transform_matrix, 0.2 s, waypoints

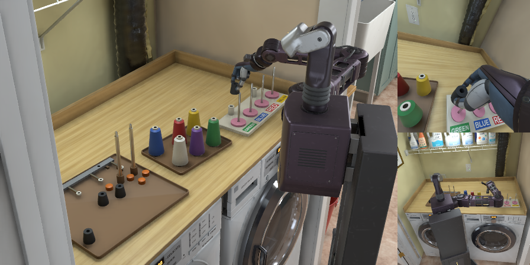R 307 -524 189, 32 21 -92, 58 -82 1, 13, tips 13 20 104, 13 54 105, 6 38 53, -9 36 47, -18 35 43. Base. Camera 107 1213 1054, 16 -84 -52, -98 -19 0
matrix: 0.754 0.575 0.317 0.307 0.535 -0.818 0.213 -0.524 0.382 0.009 -0.924 0.189; gripper: 0.013; thumb: 0.013 0.020 0.104; index: 0.013 0.054 0.105; middle: 0.006 0.038 0.053; ring: -0.009 0.036 0.047; little: -0.018 0.035 0.043
base: 0.000 0.000 0.000

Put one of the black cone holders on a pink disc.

matrix: 0.803 0.495 0.332 0.290 0.460 -0.869 0.184 -0.551 0.379 0.005 -0.925 0.188; gripper: 0.000; thumb: 0.013 0.036 0.101; index: 0.014 0.040 0.101; middle: 0.006 0.037 0.053
